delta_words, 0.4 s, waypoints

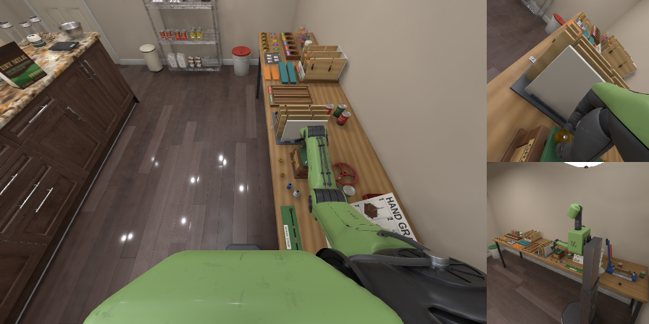R 313 673 531, 20 98 -1, 9 0 100, 7, tips 16 31 124, 16 63 125, 7 44 64, -10 41 57. Base. Head 0 58. Camera 803, 0 85 53, 100 0 0

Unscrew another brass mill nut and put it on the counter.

R left 2 down 1 near 1 ccw 14 tipright 10 close 7t503531486i505468485m500501498r500501499 B500500500
